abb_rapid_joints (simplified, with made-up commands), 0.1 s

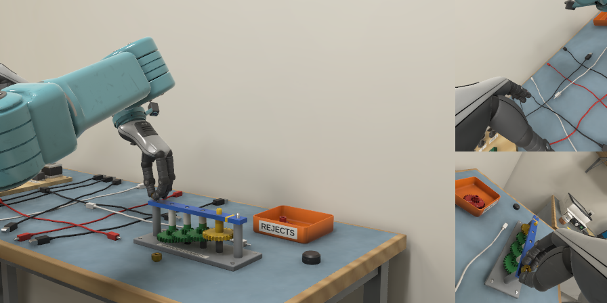R joints 116 -9 -110 57 102 -114 161, 534 -45 98, 2 0 -100, -20 -98 0, 12, tips 14 33 125, 24 59 125, 6 60 125. L joints 79 63 -32 129 72 -105 51, 459 292 206, 0 0 -100, -100 0 0, 96, tips 15 12 123, 21 -106 124, 4 -106 125. Torso joints 223. Base. Camera -269 -860 375, 77 61 -17, 62 -78 -1
T_ROB_R: MoveAbsJ [115.6,-8.9,-110.4,56.6,102.1,-114.5,161.3], v10, fine, tool0;
T_ROB_R: g_MoveTo 11.5;
T_ROB_R: Set_thumb [14.2,32.8,124.5];
T_ROB_R: Set_index [23.7,59.2,124.7];
T_ROB_R: Set_middle [5.8,59.6,124.9];
T_ROB_L: MoveAbsJ [79.1,62.8,-32.4,129.3,72.3,-105.3,51.4], v10, fine, tool0;
T_ROB_L: g_MoveTo 96.0;
T_ROB_L: Set_thumb [15.2,12.0,123.1];
T_ROB_L: Set_index [21.2,-105.7,124.2];
T_ROB_L: Set_middle [4.1,-106.2,125.3];
Set_torso [222.9];
Set_base [0.0,0.0,0.0];

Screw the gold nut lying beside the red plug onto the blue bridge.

T_ROB_R: MoveAbsJ [115.2,-4.0,-105.8,68.7,92.1,-112.6,151.8], v500, fine, tool0;
T_ROB_R: g_MoveTo 14.5;
T_ROB_R: Set_thumb [14.2,31.9,124.5];
T_ROB_R: Set_index [23.6,62.2,124.8];
T_ROB_R: Set_middle [5.8,62.1,124.9];
T_ROB_L: MoveAbsJ [79.2,62.6,-32.5,129.4,72.2,-105.4,51.5], v10, fine, tool0;
